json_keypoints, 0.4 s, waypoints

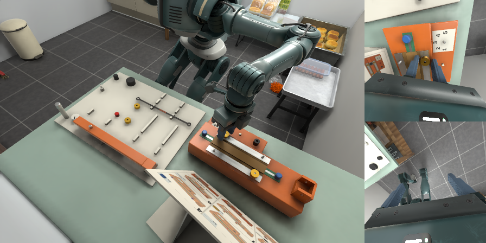R 357 -214 268, 0 0 -100, 0 -100 0, 110. L 325 561 83, 0 -1 -100, -100 8 0, 32. Base. Camera 649 726 561, -41 -46 -79, -77 64 2
{"right": {"points": [357.4, -214.1, 387.7, 357.3, -149.1, 267.7, 357.3, -279.1, 267.7]}, "left": {"points": [324.9, 562.2, 202.8, 299.5, 562.5, 82.7, 351.1, 558.6, 82.9]}, "base": [0.0, 0.0, 0.000]}

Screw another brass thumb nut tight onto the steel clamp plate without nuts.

{"right": {"points": [357.2, -214.1, 387.8, 357.2, -149.1, 267.8, 357.2, -279.1, 267.8]}, "left": {"points": [324.0, 562.2, 203.6, 318.3, 553.5, 83.6, 331.8, 568.2, 83.6]}, "base": [-0.2, 0.0, 0.000]}
